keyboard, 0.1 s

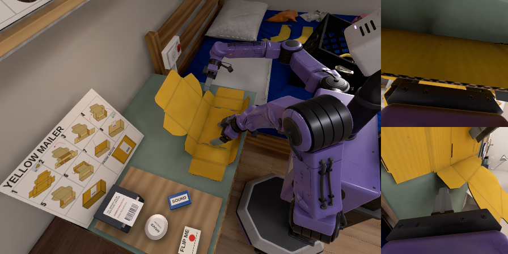R 11 719 772, -36 57 -74, -4 -80 -59, 0. L 47 731 501, -58 78 25, -40 0 -92, 90. Base. Camera 751, -8 80 60, 100 10 0

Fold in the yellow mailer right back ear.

R> d12 r8 s9
